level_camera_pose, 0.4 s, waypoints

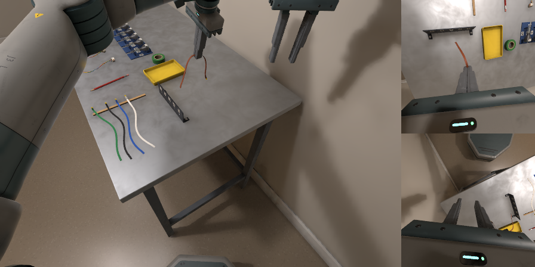R 214 292 486, 0 100 0, -100 0 4, 40. L -10 388 663, -14 97 19, -55 -24 80, 0. Camera 554, 0 79 62, 100 0 0
R554573372500600500400500504040 L497597416486597519445476580000

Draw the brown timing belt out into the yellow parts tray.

R553573372500600500400500504040 L476596430478593531447462576001
